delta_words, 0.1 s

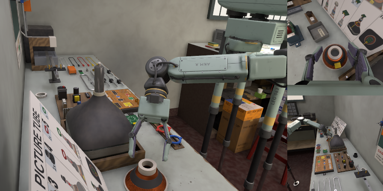R 41 355 478, -8 70 -71, -99 1 12, 74. Base. Camera 1209, 3 38 93, 100 -8 0

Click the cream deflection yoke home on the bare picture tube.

R down 15 B500500500
